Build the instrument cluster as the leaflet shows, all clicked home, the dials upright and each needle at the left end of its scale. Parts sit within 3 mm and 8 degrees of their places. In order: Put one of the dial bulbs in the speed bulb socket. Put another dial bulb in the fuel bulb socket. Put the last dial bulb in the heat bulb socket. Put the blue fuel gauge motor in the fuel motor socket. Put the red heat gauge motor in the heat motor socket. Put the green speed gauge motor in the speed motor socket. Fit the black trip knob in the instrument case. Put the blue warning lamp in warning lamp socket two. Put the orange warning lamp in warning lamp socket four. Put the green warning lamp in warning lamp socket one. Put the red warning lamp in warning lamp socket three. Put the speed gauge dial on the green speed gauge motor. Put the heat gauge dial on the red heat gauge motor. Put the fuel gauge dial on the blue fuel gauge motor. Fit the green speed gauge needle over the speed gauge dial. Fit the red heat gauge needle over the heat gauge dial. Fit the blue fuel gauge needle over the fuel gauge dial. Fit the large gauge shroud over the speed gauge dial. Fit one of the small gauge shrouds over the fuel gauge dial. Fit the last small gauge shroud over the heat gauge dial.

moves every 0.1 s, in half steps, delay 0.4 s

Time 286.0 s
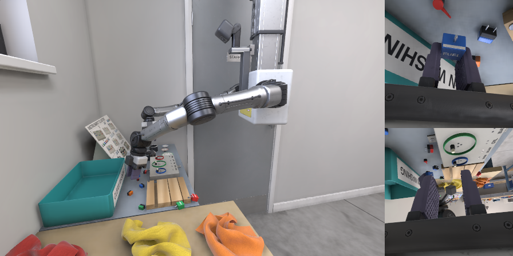C513 R438574499522578441594499533033e498533568 L430600437474596494578518439023e507518405

R500502498 L526468630575446470500e501534508
L521468618565454469500
L516470598550466474500
L509476565531480482500
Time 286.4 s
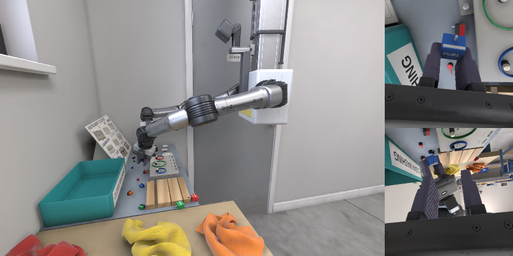C513 R438574496525571434594500535033e499535564 L436593463474591532595530491023e508521403

L501484534517492491500
L499492514
L500498504
hold
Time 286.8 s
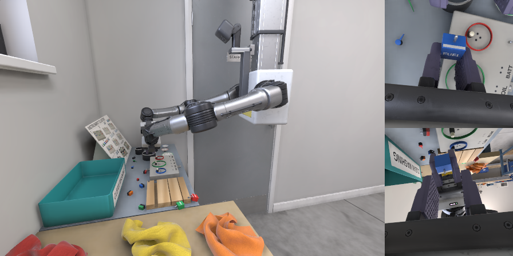C513 R438574496525571434594500535033e499535564 L439587487475574562595506531023e508527406

hold
hold
R500490500e498486500 L500490500e498484500
R500474500e498470500 L500474500e498468500
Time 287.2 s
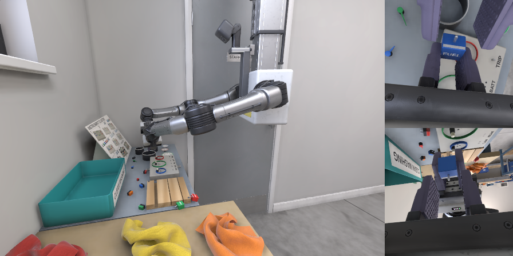C513 R438574496525571434594500535033e499535564 L440584492475570567594500535023e508529407

R498456500e500456500 L498456500e500454500
R498448502e500450502 L498448500e500450498
R500444500e500448502 L500444500e500448498
R502446500e500450502 L502446500e500448498
R500454500e500454498 L500454500e500454500
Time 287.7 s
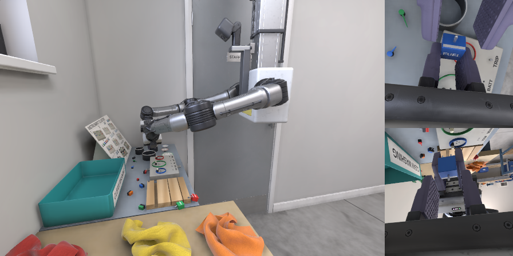C513 R438569496525571434594500535033e499530564 L440579492475570566594500535023e508523407

R500470500e500460496 L500468500e500464502
hold
L500500500500498500500
hold
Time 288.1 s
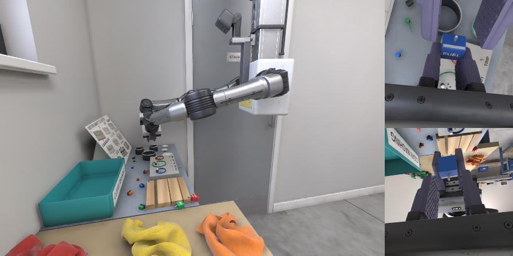C513 R438559496525571434594500535033e499522565 L440570492475571566594500535023e508515407

hold
hold
B500500501
B500501508
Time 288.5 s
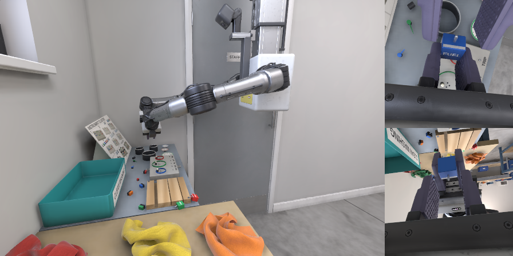C513 R438557496525571434594500535033e499517564 L440567492475571566593500536023e508511407

B499503520
B499506534
L503500494 B499508548
B498510559
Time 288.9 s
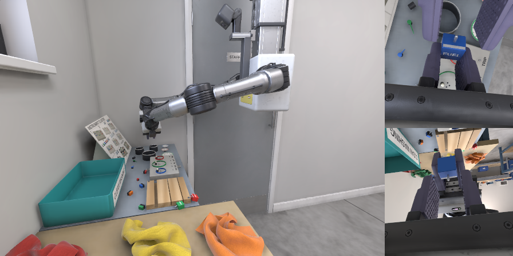C513 R438557495525571434593500536033e498517564 L440567491474570566593500536023e508510406

B498511568
B499513574
B500513578
B501514580
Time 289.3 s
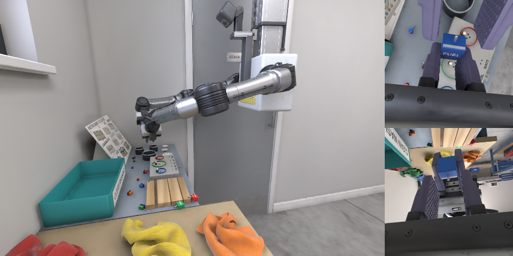C513 R441556472533571438588500547033e492517548 L443567468466571562588500548023e522510392

B501513579
B501513575
B502511568
R498500503 B503509559
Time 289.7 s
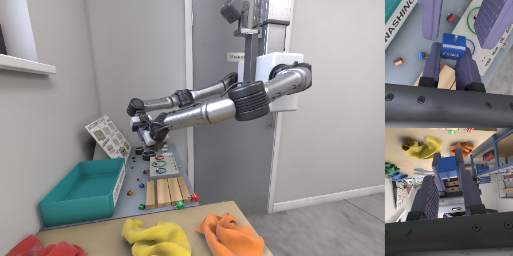C513 R453556433546571446576500565033e486517518 L456567429453571553575500566023e549510373

B503507548
B502506535
B501504522
hold
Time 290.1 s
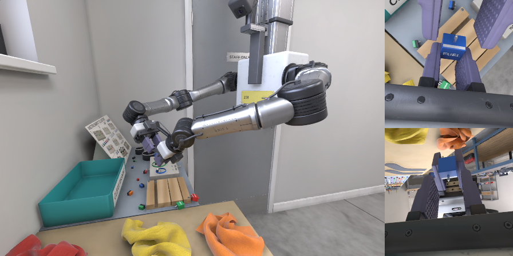C513 R469557400556571457561500579033e485517490 L473567397444571543561500579023e575510360

hold
hold
hold
hold
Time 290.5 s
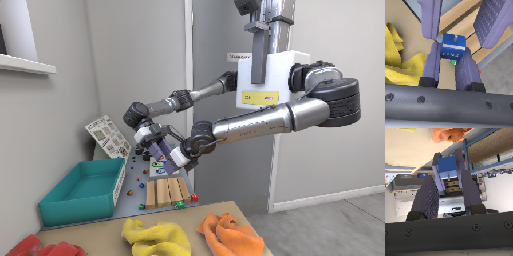C513 R477556388559571461555500583033e486517480 L481567386441571539555500583023e585510357

hold
hold
hold
R509510495
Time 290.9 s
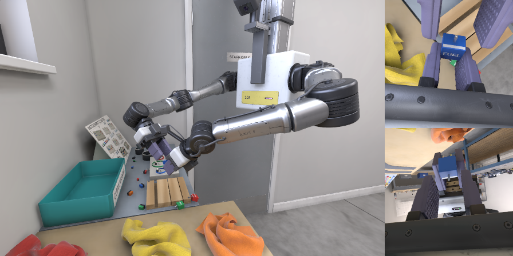C513 R476556389559571461556500583033e486517480 L480567387441571539555500583023e585510357

R517520489
R519522487
R512516492500500500467
R505508497
hold
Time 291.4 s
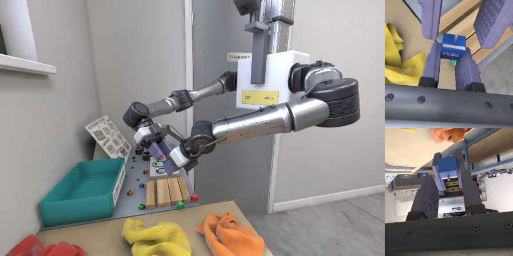C513 R477558389559571460556500583033e487518479 L480567386441571539555500583023e585510357

hold
hold
hold
hold
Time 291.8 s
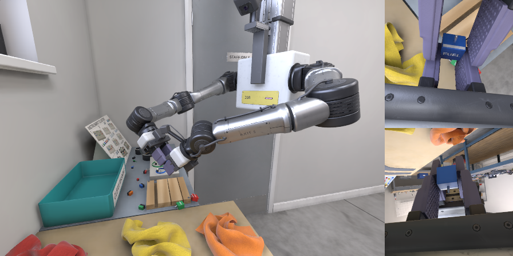C513 R480561387559571461556500583024e488519478 L480567386441571539555500583023e585510357

hold
L500500500500500500510
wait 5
L504500498
L511498493
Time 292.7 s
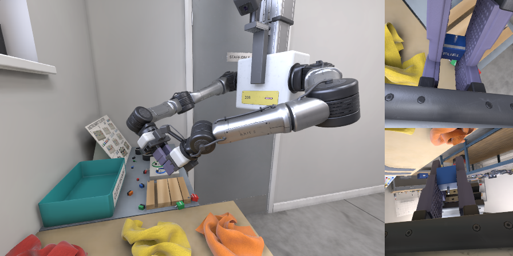C513 R480561387559571460556500583022e488519478 L480567386441571539555500583023e585510357

R498504509500498503500 L523498488500498497500
R495510525500492506500 L536500486501494490500
R485524555501484514500 L543518499501484477500
R477540590502474523500 L544542522502470460500
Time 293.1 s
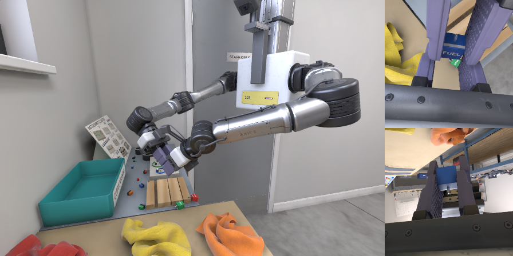C513 R480560387559571460556500583022e488519478 L481567386441571539555500583033e585510357

R470550613502468525500e458516590 L542562543501458446500e452450517
R469552618503464524500e464508590 L539572553496448439500
R469550615503464524500 L537576555491442440500
R468552619506462524500 L540580558486436442500
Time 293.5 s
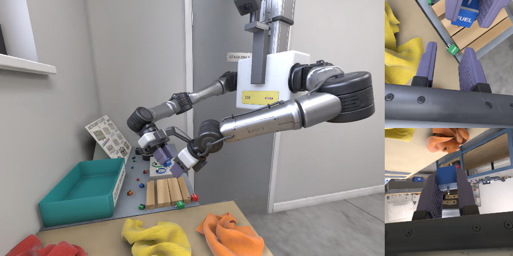C513 R478564394556575465549504587022e485520483 L488569385446576535548494587033e589507354

R467554626506458524500 L542580559482436443500
R466556631508456522500 L536574554482442453500
R464554627507456519500e485498576 L525560539483456467500
R469554618510460516500e489496566 L516542521490474481500e476536532
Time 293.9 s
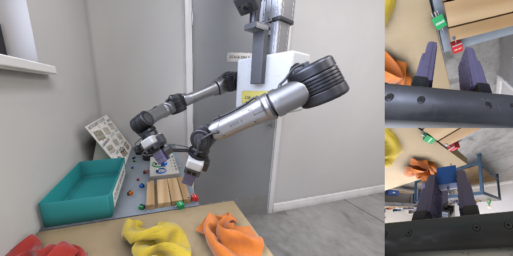C513 R471574418549585479525509596022e477523501 L496584396472594518508484598033e576499360

R474550599510466513500 L508524509495490491500e495530512
R483546567506476508500
R490538536505486504500 L500502500500500500500
R494526513502494501500
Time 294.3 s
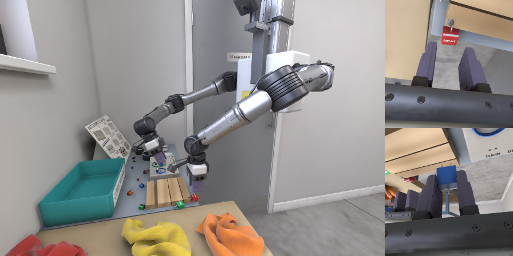C513 R464586444539592498493506600022e473524518 L503598406498600501469498595033e562502373

R499516502
hold
hold
hold
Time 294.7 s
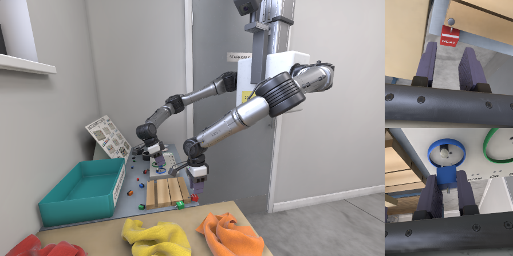C513 R460594457534594507478500598022e473525526 L503600406500600500467500594033e561506374

hold
R500500500
R500502500
R501506498
R501508498
R501510498
R500512500
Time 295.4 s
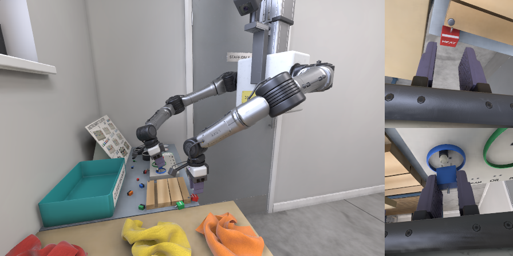C513 R460596457534594507478501597022e473526525 L503600406500600500467500595033e561506374

R500512500
R500512500
R500514500
R502516501
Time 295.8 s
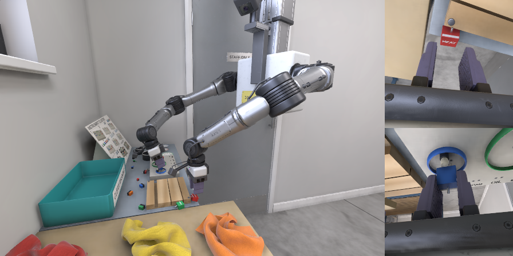C513 R461597456534594507478501597022e474527525 L503600406500600500467500595033e562506374

R503520503 L501500498
R505524504
R506526505
R509530505
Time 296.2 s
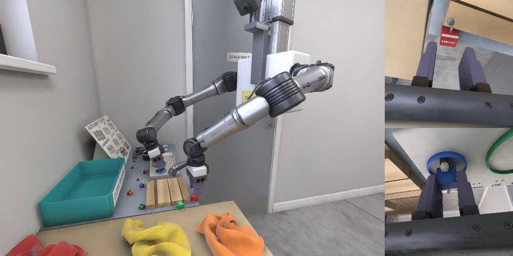C513 R461599456534594507478501598022e474528524 L503600406500600500467500595033e561506374

R510532506
R510532506
R512536507
R503502500
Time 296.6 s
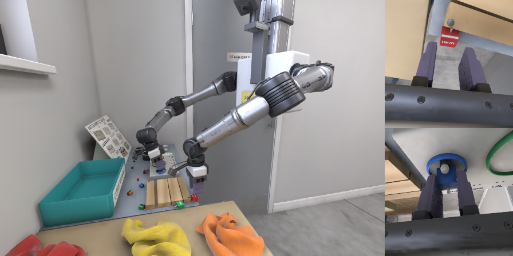C513 R461599456534594507478501598022e474528524 L503600406500600500467500595033e562506374

hold
hold
hold
hold
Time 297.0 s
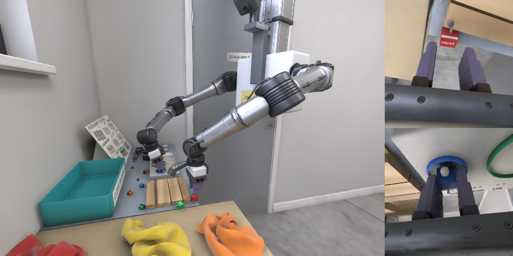C513 R461600456533594507478501598022e474529525 L503600406500600500467500595033e562507374

hold
R502502501
R502500501
hold
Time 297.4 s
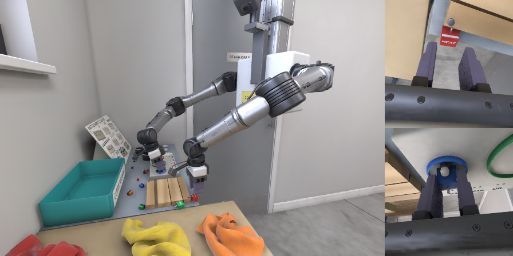C513 R461600456533594507478501598022e475529524 L503600406500600500467500595033e562506374

hold
R502500501500500500510 L502516501
R502500501500500500509 L502530501
L502544501
R502500501501500498500 L500546500500498500500
R500500500 L500540500
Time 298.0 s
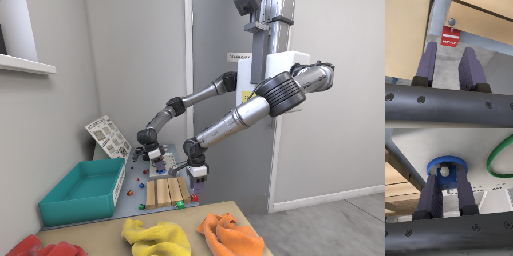C513 R461600456533594507478501598022e475529524 L503600406500600500467500594033e562506374

L500524500499500502467
hold
L500502500500500500500
hold
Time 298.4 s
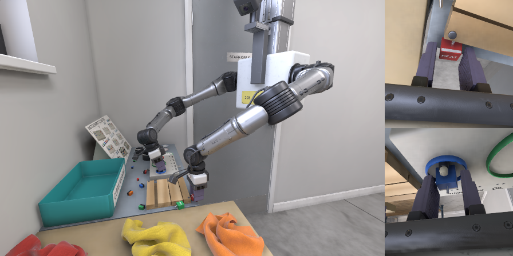C513 R461600457534594507478501598031e474529525 L503609406500600500467500594033e561512376

hold
hold
hold
hold
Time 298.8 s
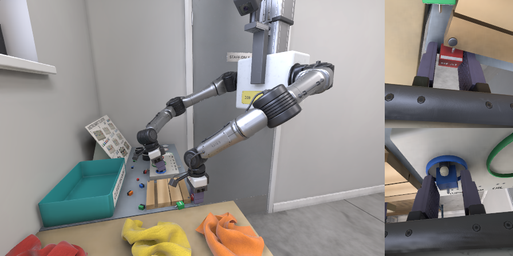C513 R461600457534594507478501598031e475529524 L503611406500600500467500594024e561515377

R500482500 L500488500
R500466500 L500474497
R498454499 L494460485e499468489
R500460500 L486456467
R500474500 L476472435
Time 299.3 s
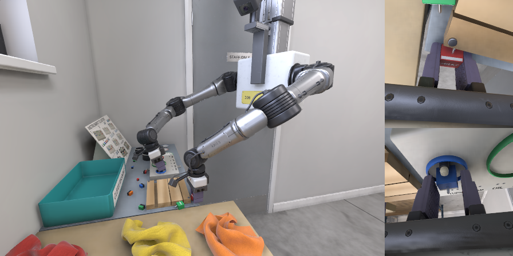C513 R461600457534594507478501598031e475529524 L503611406500600500467500594023e561515377

L467494409
L468514408
L475524427
L484530460
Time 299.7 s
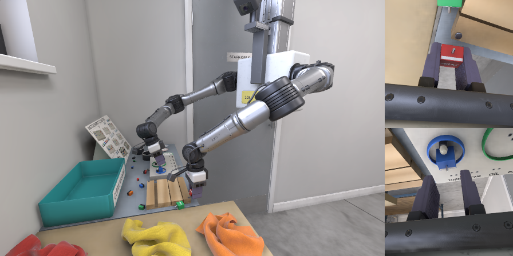C513 R461592457534594507478501598031e473525526 L502603402500600500467500594023e562509375

L493532484
L498526499
L500518500
hold
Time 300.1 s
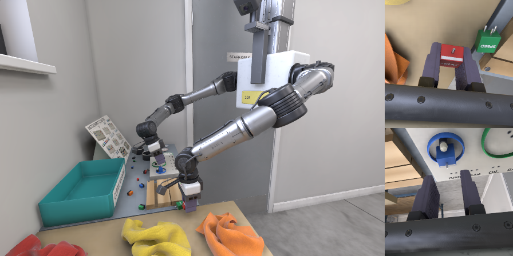C513 R461591456534594507478501598031e473525527 L496606385500600500467500594023e564514374

hold
L499500502
hold
L500500500500500500510
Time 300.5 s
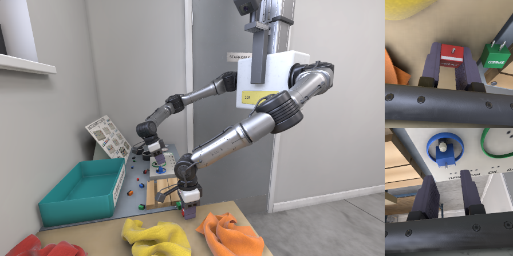C513 R461591457534594507478501598031e473525527 L496611384500600500467500594023e563519377

hold
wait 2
L500498500
L500480500e499478492
L500460500e500464484
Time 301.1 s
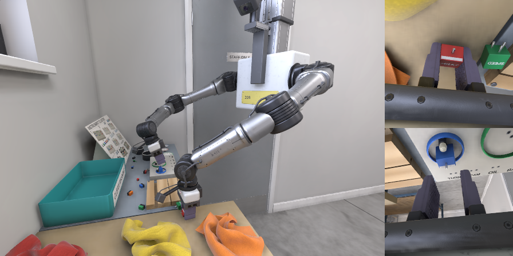C513 R461591457534594507478501598031e473525527 L496611384500600500467500594030e563519377

L498448499e504458480
L500452500e504466483
L502470501e505480488
Le500488497
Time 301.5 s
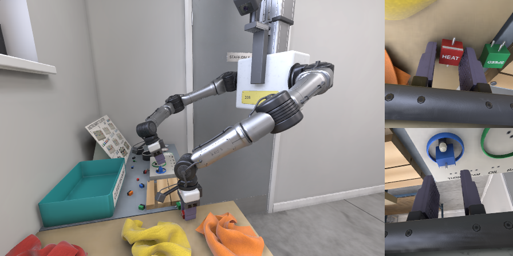C513 R461591457534594507478501598031e473525527 L496608384500600500467500594033e563515376

hold
hold
L506514502
L510528503
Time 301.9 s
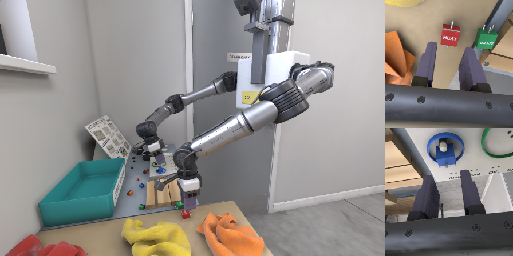C513 R461591457534594507478501598031e473525527 L496600384500600500467500594033e564510373

L512544505
L509546505
L505538504
L502522501502500501467
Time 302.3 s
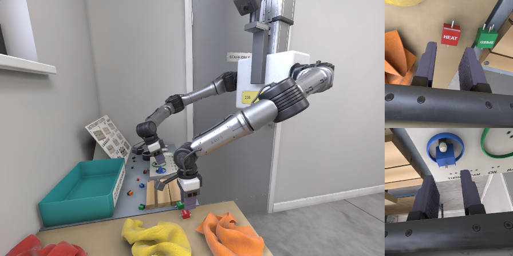C513 R461591457534594507478501598031e473525527 L496601384500600500467500594033e564510373

L498510499
hold
hold
hold
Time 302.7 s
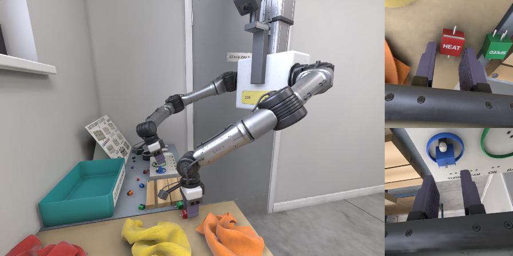C513 R461591457534594507478501598031e473525527 L498610385500600500467500594033e564516375

hold
hold
hold
R504486508498514499500 L500490500
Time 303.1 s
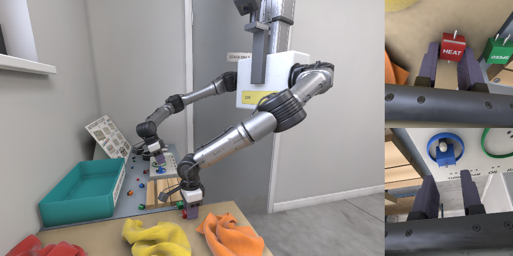C513 R461591457534594507478501598031e473525527 L498611385499600501467499594024e564518375

R507470519497532497500 L500480503500502500500
R510444537495558493500 L494466516502506504500
R517424551495578488500e498468614 L488460537507512511500
R519416555495586481500 L478462570513522522500e502472488
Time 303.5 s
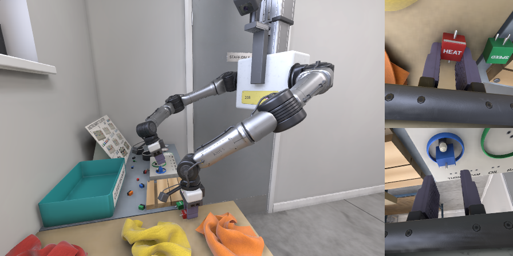C513 R461591457534594507479501598031e473525527 L498611385500600500467499594023e564518375

R521426549497580476500 L468470604517532533500
R521458531498556480500 L461474627519540540500
R520492514499532489500 L459476636520542545500
R516510500500514494500 L459476636516540550500e485510518
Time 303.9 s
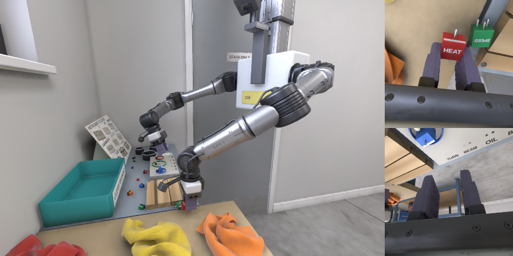C513 R464577466539591484530504595031e472519549 L495603392492600505475493597023e565512372

R509512495 L459474636513540553500
R504508495 L457474639510538553500
R501504498 L458474637509536555500
L459474638506534558500
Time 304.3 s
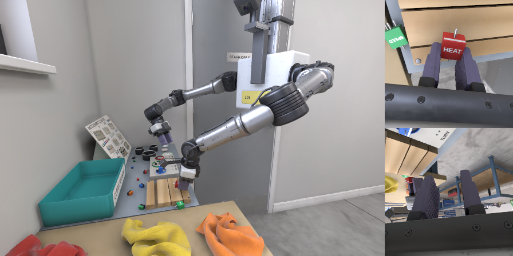C513 R467572470541587473555500583031e474518559 L488598415470593520503480598023e564513373

L462472635502530559500
L462472620500524552500
L466472599500518544500
L473474563500510528500
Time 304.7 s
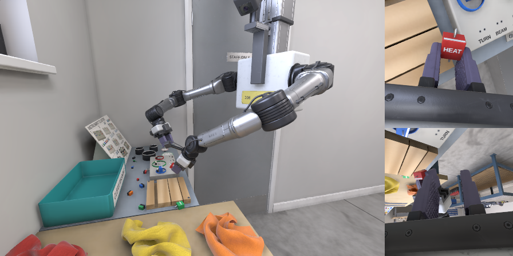C513 R468573469541587472556500583031e475519559 L479593443445575537537482591023e560518380

L484482531498504514500
hold
hold
hold
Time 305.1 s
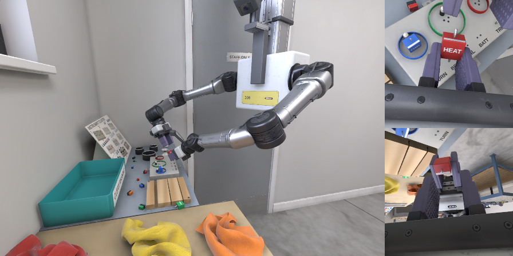C513 R468573470541587472556500583031e475519559 L471586468429552548555498583023e561537392

hold
L498500499
hold
R504510498
R508524496
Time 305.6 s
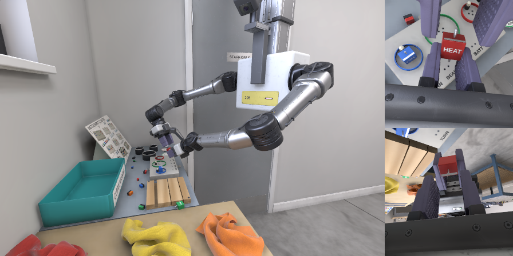C513 R468573470541587472556500583031e475519559 L470585469429551548556500583023e561538393

R512532495
R511524493
R507514495500500500468
hold
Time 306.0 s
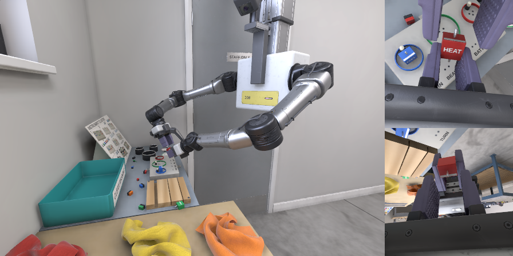C513 R469576469541587472556500583031e475520558 L470585469429551548556500583023e561537393

hold
hold
L500500500
hold
